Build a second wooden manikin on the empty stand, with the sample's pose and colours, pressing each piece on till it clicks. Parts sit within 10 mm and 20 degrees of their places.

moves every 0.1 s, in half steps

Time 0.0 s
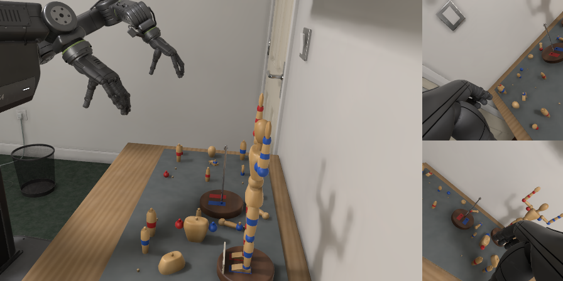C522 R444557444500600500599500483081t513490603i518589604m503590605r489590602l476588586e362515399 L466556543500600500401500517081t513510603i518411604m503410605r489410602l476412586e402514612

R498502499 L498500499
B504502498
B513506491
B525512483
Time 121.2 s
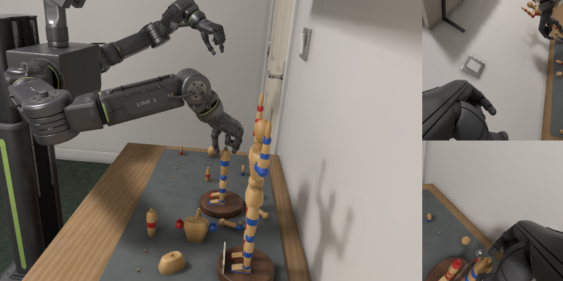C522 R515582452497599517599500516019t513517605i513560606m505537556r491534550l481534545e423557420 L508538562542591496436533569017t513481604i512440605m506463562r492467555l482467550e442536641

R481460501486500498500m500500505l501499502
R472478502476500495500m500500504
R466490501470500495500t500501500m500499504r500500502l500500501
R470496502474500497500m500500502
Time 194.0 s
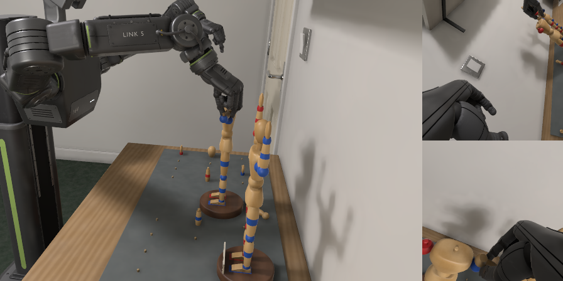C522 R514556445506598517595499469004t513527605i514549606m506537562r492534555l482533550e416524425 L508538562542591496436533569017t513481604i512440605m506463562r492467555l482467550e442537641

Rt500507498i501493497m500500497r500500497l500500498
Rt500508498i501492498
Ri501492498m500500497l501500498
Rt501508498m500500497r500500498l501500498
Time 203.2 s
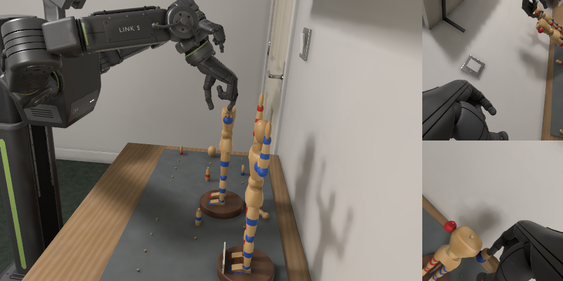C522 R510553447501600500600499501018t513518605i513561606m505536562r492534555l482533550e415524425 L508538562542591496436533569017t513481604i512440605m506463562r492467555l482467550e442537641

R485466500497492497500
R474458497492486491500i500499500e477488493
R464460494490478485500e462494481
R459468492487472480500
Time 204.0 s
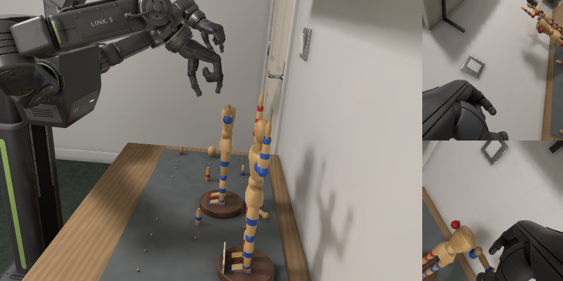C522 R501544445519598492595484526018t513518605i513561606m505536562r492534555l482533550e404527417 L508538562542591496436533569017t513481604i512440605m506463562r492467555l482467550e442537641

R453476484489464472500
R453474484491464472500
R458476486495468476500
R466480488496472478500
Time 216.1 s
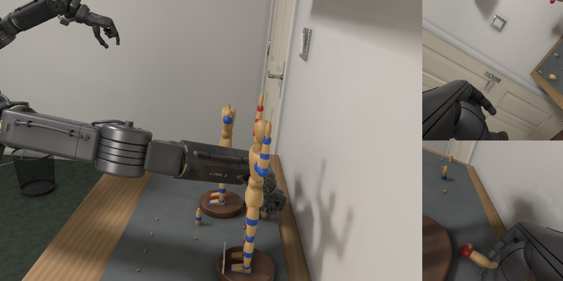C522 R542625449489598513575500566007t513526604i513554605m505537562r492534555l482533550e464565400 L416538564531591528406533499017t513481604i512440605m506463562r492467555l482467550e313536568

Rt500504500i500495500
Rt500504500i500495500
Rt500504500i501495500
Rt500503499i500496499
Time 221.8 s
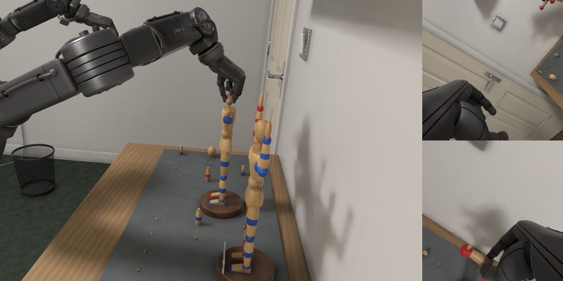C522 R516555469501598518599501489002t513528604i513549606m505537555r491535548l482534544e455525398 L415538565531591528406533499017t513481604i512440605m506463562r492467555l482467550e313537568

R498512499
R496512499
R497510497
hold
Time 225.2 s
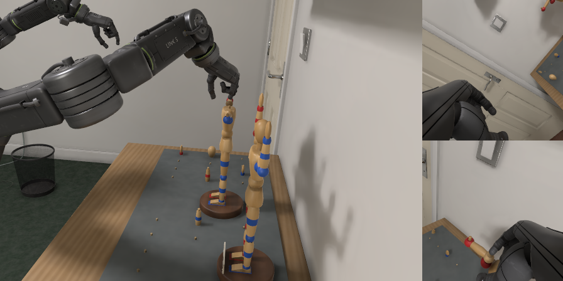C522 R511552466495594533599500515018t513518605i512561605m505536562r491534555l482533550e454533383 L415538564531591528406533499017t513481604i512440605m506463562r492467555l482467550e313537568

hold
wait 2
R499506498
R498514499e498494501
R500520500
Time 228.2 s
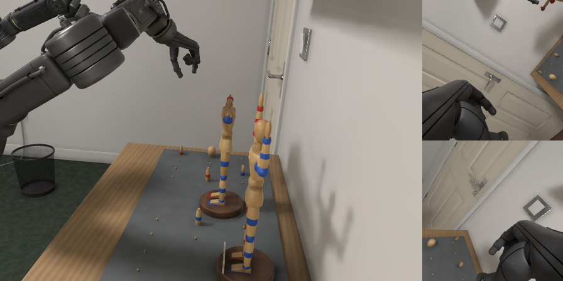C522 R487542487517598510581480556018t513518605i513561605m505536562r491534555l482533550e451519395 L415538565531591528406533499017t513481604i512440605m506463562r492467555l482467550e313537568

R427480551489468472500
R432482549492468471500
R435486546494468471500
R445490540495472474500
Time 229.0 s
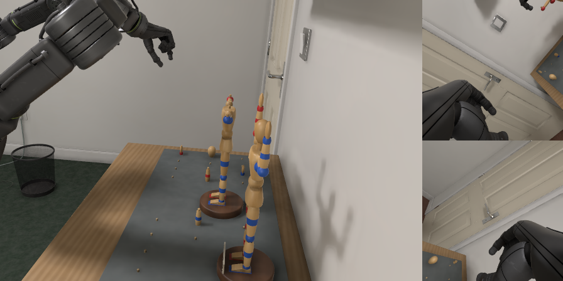C522 R470538501540591511553467578018t513518605i513561605m505536562r491534555l482533550e449513402 L415538565531591528406533499017t513481604i512440605m506463562r492467555l482467550e313537568

hold
hold
hold
R499496498 L499498498
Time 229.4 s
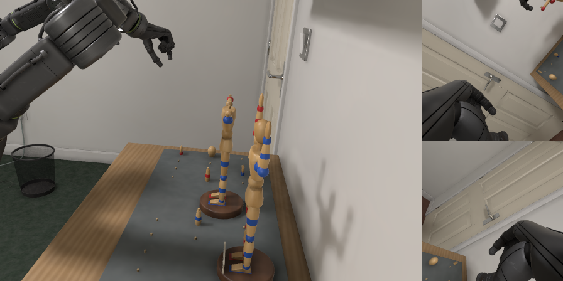C522 R470538501540591511552467579018t513518605i513561605m505536562r491534555l482533550e449513402 L415538565531591528406533499017t513481604i512440605m506463562r492467555l482467550e313537568

R499484498e499482502 L499486498e502480499
R499468498e499464502 L499468498e502464499
R499448498e499448504 L499448498e504446499
R497436497e499440504 L499434498e506438500
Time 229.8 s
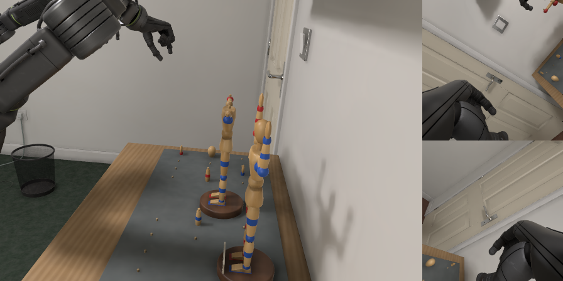C522 R470532501540591511552467579018t513518605i513561605m505536562r491534555l482533550e448509402 L415532565531591528406533499017t513481604i512440605m506463562r492467555l482467550e313533568

R499434498e499438504 L498432499e506436500
R498436499e499438504 L498436499e504436499
R498442499e499440504 L498442499e502438499
R498446499e499442504 L498446499e502442499
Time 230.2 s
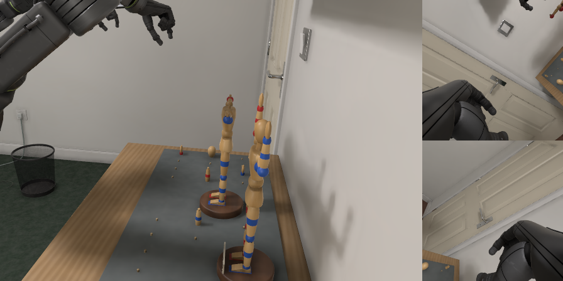C522 R470523501540591511552467579018t513518605i513561605m505536562r491534555l482533550e448500402 L415523565531591528406533499017t513481604i512440605m506463562r492467555l482467550e314523568

R499454498e501446502 L499452498e502446501
R499468498e502454501 L499468498e499456502
Re502472501
R499494498
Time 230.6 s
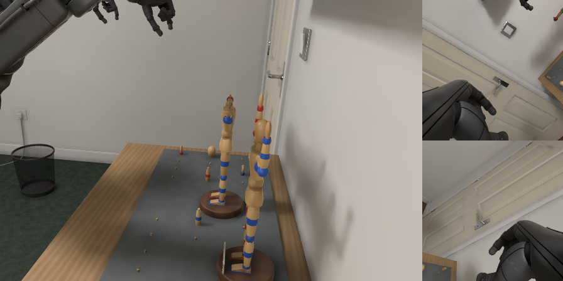C522 R470517501540591511552467579018t513518605i513561605m505536562r491534555l482533550e449492402 L415517565531591528406533499017t513481604i512440605m506463562r492467555l482467550e313516568

hold
hold
B500500499
B501501494
B502503485
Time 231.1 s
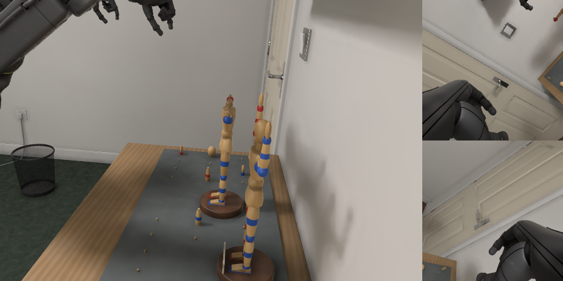C522 R470517500540591511553467578018t513518605i513561605m505536562r491534555l482533550e448492401 L416517565531591528406533499017t513481604i512440605m506463562r492467555l482467550e314515569

B504505474
B506507464
B507509455
B509510446
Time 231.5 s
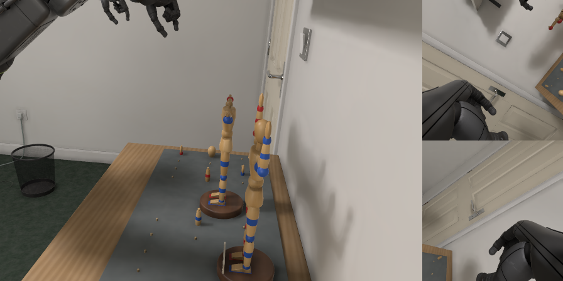C522 R475517490541591507560467573018t513518605i513561605m505536562r491534555l482533550e443492394 L428517560534591524406533509017t513481604i512440605m506463562r492467555l482467550e326515574

B510511438
B511512432
L499500498 B512513427
B513514422
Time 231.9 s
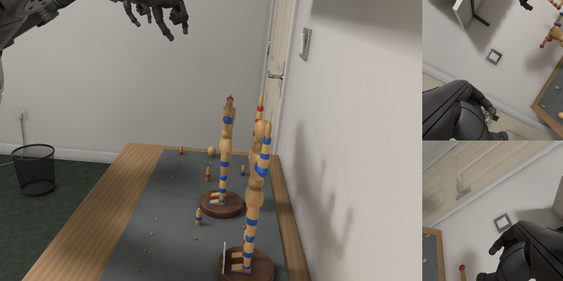C522 R482517470542591499573467559018t513518605i513561605m505536562r491534555l482533550e432492382 L449517547538591517409533527017t513481604i512440605m506463562r492467555l482467550e353515581

B513515419
B513515418
B513515418
B513515420
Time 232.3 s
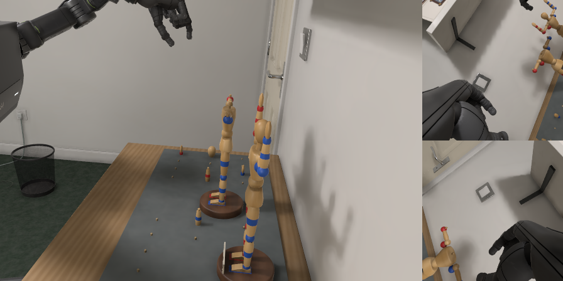C522 R485517447540591490584467543018t513518605i513561605m505536562r491534555l482533550e415492370 L469517530541591509417533545017t513481604i512440605m506463562r492467555l482467550e385515583

B513514422
B512513427
B511512432
B510511438
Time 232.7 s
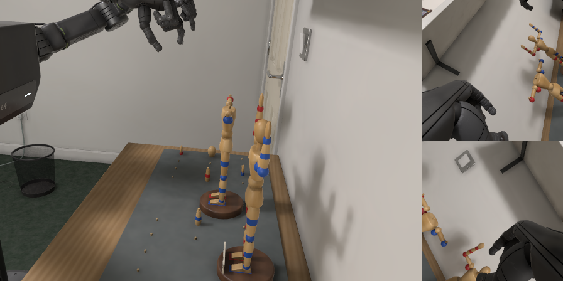C522 R481516421537591481592467521018t513518605i513561605m505536562r491534555l482533550e398492363 L486516505542591498431533564017t513481604i512440605m506463562r492467555l482467550e415515578

B509510446
B508509455
B506507464
B504505474
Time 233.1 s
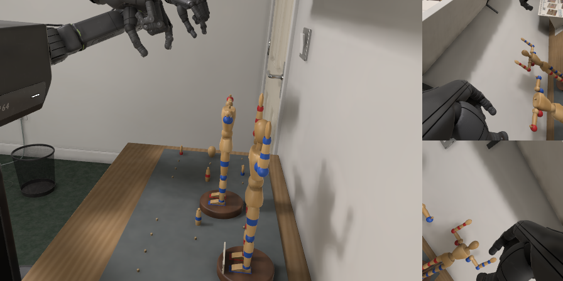C522 R478517406534591476594467508018t513518605i513561605m505536562r491534555l482533550e386492361 L494517488541591493440533573017t513481604i512440605m506463562r492467555l482467550e433515571

B502503485
hold
hold
hold
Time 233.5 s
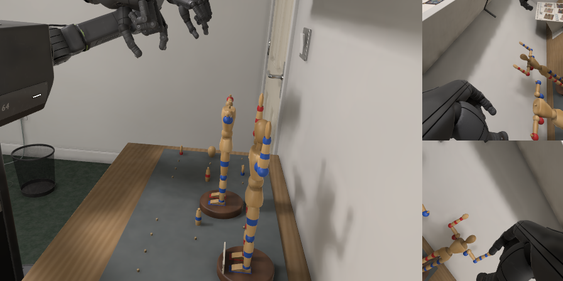C522 R476516403533591475594467505018t513518605i513561605m505536562r491534555l482533550e384492361 L495516485541591492442533575017t513481604i512440605m506463562r492467555l482467550e437515569

hold
L509524511502498501500t500501500i500499500
L520548523504494501500t500502500i500498500
L533576537508490502500
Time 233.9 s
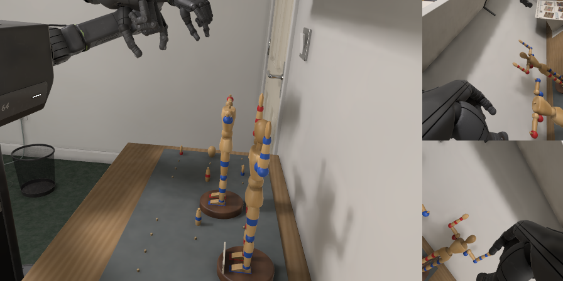C522 R476517403533591475594467505018t513518605i513561605m505536562r491534555l482533550e384492361 L496519486541591493442532574018t513482604i512439605m506463562r492467555l482467550e436517570

L542594548509488505500
L548608556509486505500
L552614559511486505500
L551618561511484505500e493536517
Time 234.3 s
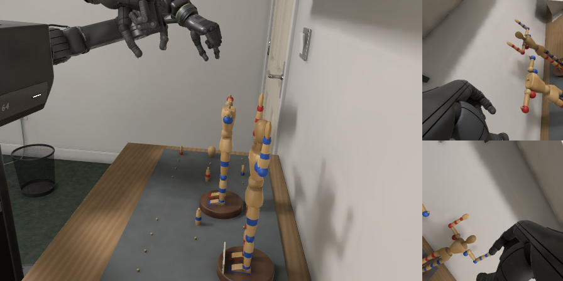C522 R476517403533591475594467505018t513518605i513561605m505536562r491534555l482533550e384492361 L504535495539592500436527572020t512483604i512438605m506463562r492467555l482467550e436523573

L553618561511484505500e494534515
L552618563511484505500e497532510
L552618563511486505500e500534506
L552618563512486503500e504530501
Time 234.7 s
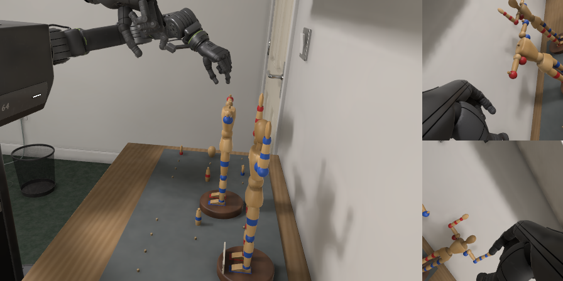C522 R476516403533591475594467505018t513518605i513561605m505536562r491534555l482533550e384492361 L512553505535593508429521567020t512483604i512438605m506463562r492467555l482467550e435529575

L552618563512486503500
L552618563509486505500
L553618561509486505500
L555618562509486505500
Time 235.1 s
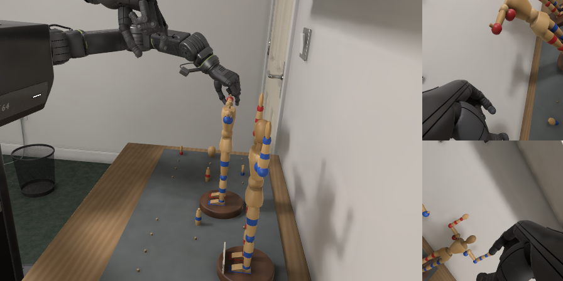C522 R476517403533591475594467505018t513518605i513561605m505536562r491534555l482533550e384492361 L521571515532594516424515563020t512483604i512438605m506463562r492467555l482467550e436534575

L555618562509488505500
L555618562509488505500
L555616562509488505500
L555616562509486505500e532534461
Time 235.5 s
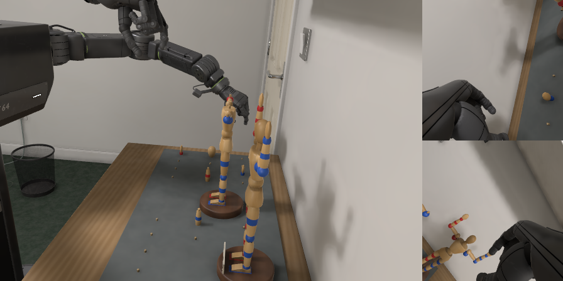C522 R476517403533591475594467505018t513518605i513561605m505536562r491534555l482533550e384492361 L530590525527594522419510558020t512483604i512438605m506463562r492467555l482467550e439540572

L555616560509486505500e537536452
L555614560509486505500e539540445
L552612557509486505500e541548437
L546600551509486505500e538546434
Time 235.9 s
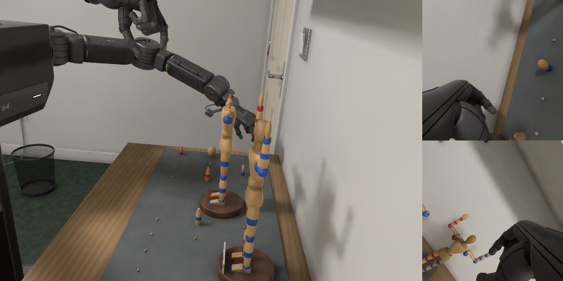C522 R476517403533591475594467505018t513518605i513561605m505536562r491534555l482533550e384492361 L539608535522593528415504553020t512483604i512438605m506463562r492467555l482467550e445546564

L538584540509486505500
L526554526
L513528512
hold
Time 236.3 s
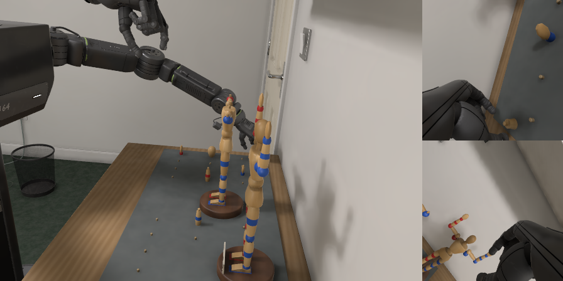C522 R476517403533591475594467505018t513518605i513561605m505536562r491534555l482533550e384492361 L544619540518593533412500548020t512483604i512438605m506463562r492467555l482467550e449552556

hold
L498502499
hold
L498504499t500497500i500504500
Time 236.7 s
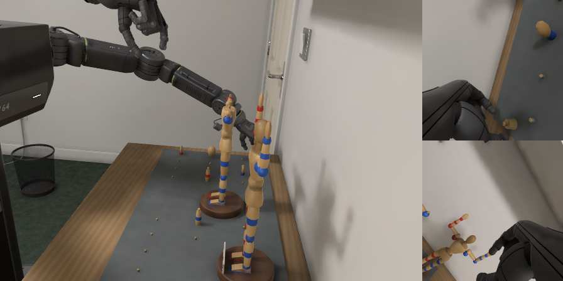C522 R476516403533591475594467505018t513518605i513561605m505536562r491534555l482533550e384492361 L544619540518593533412500547020t512483604i512438605m506463562r492467555l482467550e449552555

L498516499t500495500i500506500
L496528499
L496532499t500496500i500506500
L496526499t500497500i501506500
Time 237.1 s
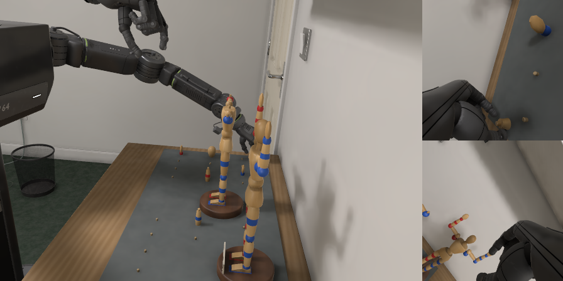C522 R476517403533591475594467505018t513518605i513561605m505536562r491534555l482533550e384492361 L544623540518593533412500547011t513478604i512445606m506463562r492467555l482467550e449554554

L496518499t500497500i501506500
Lt500497500i501506500
Lt500497500i501506500
Lt500496500i501506500
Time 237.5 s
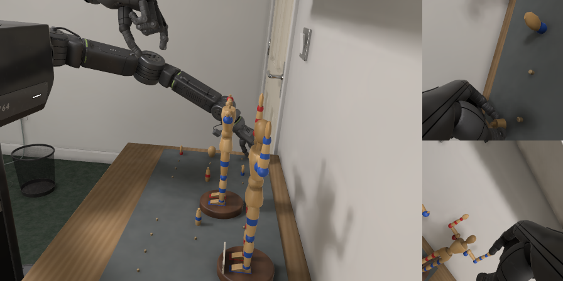C522 R476517403533591475594467505018t513518605i513561605m505536562r491534555l482533550e384492361 L544625540518593533412500547006t513475604i514451606m506463562r492467555l482467550e449555554

Lt500498500i500504499
Lt501494498i501507497m500500498r500499499l500500499
Lt501493498i501507497m500500497r500500497l501500498
Lt501490497i501509497
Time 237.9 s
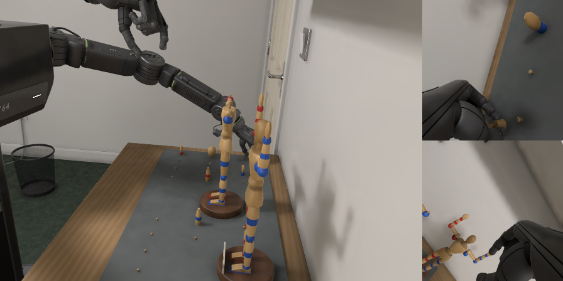C522 R476517403533591475594467505018t513518605i513561605m505536562r491534555l482533550e384492361 L544625540518593533412500547004t513475604i514452605m506463560r492466553l482467548e449555553

Lm500500497r500500498l501500498
Lt501491498m500500497r500500498l500500498
Lr500500498
L498496499
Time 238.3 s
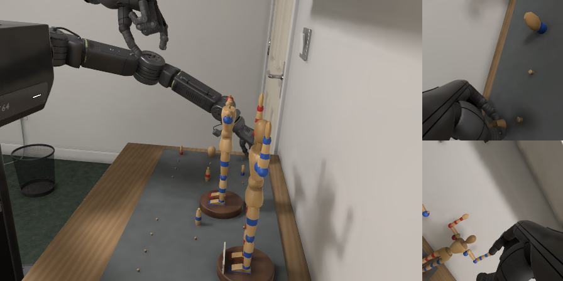C522 R476517403533591475594467505018t513518605i513561605m505536562r491534555l482533550e384492361 L544625540518593533412500547004t513474604i513453606m506463557r492467551l482467546e449555553

L498490499m500500497r500499498l500499498
L498482501
L497472497
L495456482500502500500
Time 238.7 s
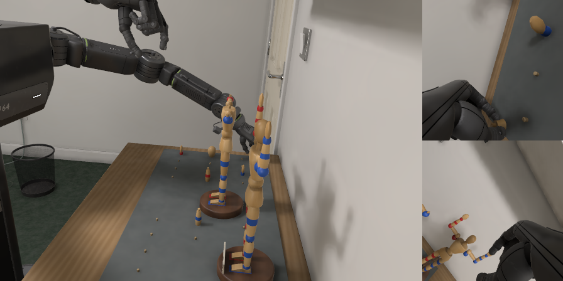C522 R476517403533591475594467505018t513518605i513561605m505536562r491534555l482533550e384492361 L544622540518593533412500547004t513474604i513453606m506463555r492466549l482466544e449554555

L495440461500506500500r499499499l500499499
L493422438500508500500
L491408418500508500500
L489400403500506500500e510448493
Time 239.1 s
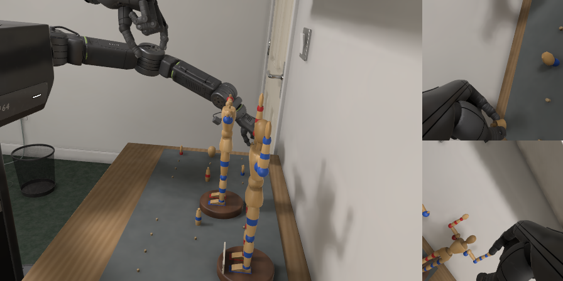C522 R476517403533591475594467505018t513518605i513561605m505536562r491534555l482533550e384492361 L543610531519593532414500550004t513474604i513453606m506463555r491465548l482465544e449549557

L487396394500506500500e516446482
L486396392500506500500e516444475
L484398389500506500500
L482398391
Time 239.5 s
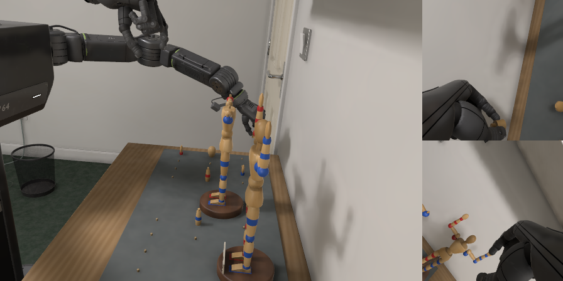C522 R476516403533591475594467505018t513518605i513561605m505536562r491534555l482533550e384492361 L541593514520593532415500553004t513474604i513453606m506463555r491465548l482465544e451540554

L481398388500504500500
L476400389500504500500
L474400390500504500500
L470400389500504500500i501503499e515444442
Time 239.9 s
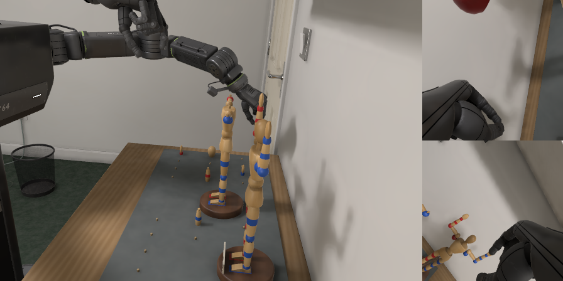C522 R476517403533591475594467505018t513518605i513561605m505536562r491534555l482533550e384492361 L538577496521593531416500555000t513468603i514459604m506463554r491465548l482465544e454533547

L466404394500504500500t499502502i499497502m500500508r500501507l501502507
L473430421t499499501i500500501
L482460455
Lt500495500
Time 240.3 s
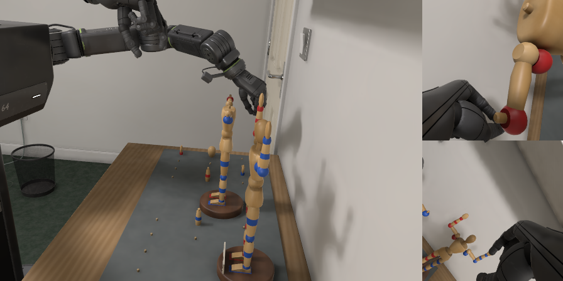C522 R476517403533591475594467505018t513518605i513561605m505536562r491534555l482533550e384492361 L534567484522592531417500556000t512468604i514457605m506463562r491466555l482467550e455527540

Li500501500
Lt500495500
Lt501496499i501504499l500500499
L499506504t501496498i501506498m500500499r500500499
L503524518t501502499i500499500
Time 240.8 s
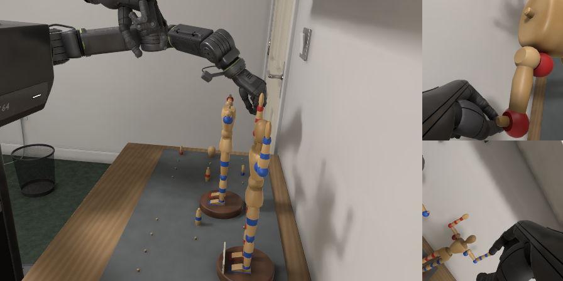C522 R476517403533591475594467505018t513518605i513561605m505536562r491534555l482533550e384492361 L534566484521593531417500556000t513466605i514457605m506463562r491466555l482467550e455526540

L509548534t500511500i499487501m499500500r500501500
L516574553500502500500t500516500i498481500
L519592564l500500501
L520604573
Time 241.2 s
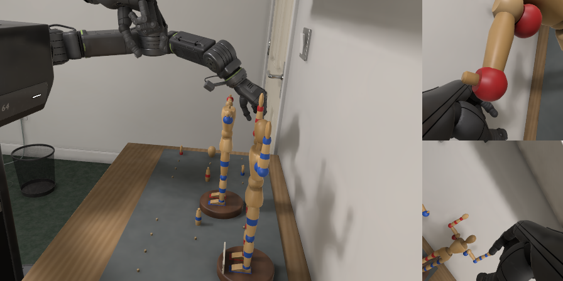C522 R476517403533591475594467505018t513518605i513561605m505536562r491534555l482533550e384492361 L537576490522593531418500557015t513480605i513442606m505463562r491467555l482467550e455531543

L519610576500502500500
L520612581i500499500e493548525
L520612581500502500500e492544519
L520612583
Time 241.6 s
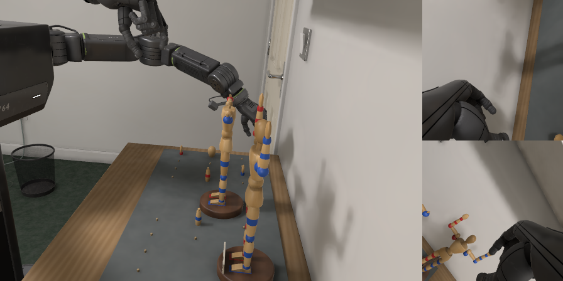C522 R476517403533591475594467505018t513518605i513561605m505536562r491534555l482533550e384492361 L540593503521593531418500557020t513483604i513438605m505463562r491467555l482467550e454539548

L518612582500502500500
L517610578
L517604572
L517592557501502498500
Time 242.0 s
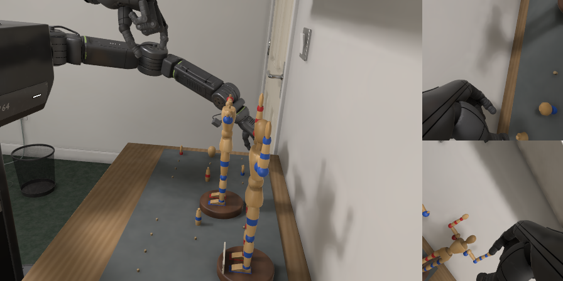C522 R476517403533591475594467505018t513518605i513561605m505536562r491534555l482533550e384492361 L544610515521593531419499558020t513483604i513438605m505463562r491467555l482467550e453548549

L515576542
L510548524
hold
hold
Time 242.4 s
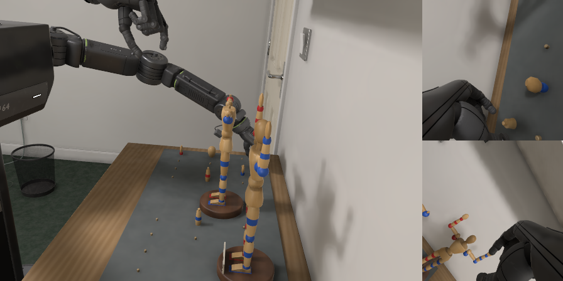C522 R476517403533591475594467505018t513518605i513561605m505536562r491534555l482533550e384492361 L546619520522593530419500559020t513483604i513438605m505463562r491467555l482467550e453554546

hold
L498502499
hold
hold
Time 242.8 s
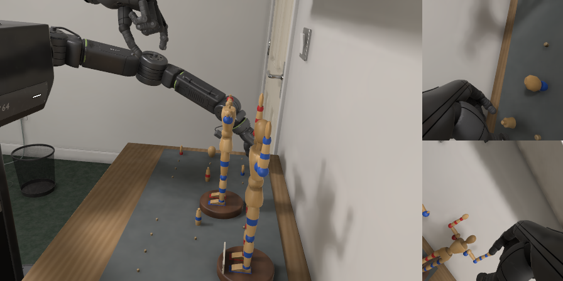C522 R476517403533591475594467505018t513518605i513561605m505536562r491534555l482533550e384492361 L546620520522593531419500559020t513483604i513438605m505463562r491467555l482467550e453554546

L497514497t500496500i500504500
L497526497t500495500i500505500
L497532497t500495500i500505500
L498528499t500496500i500506500
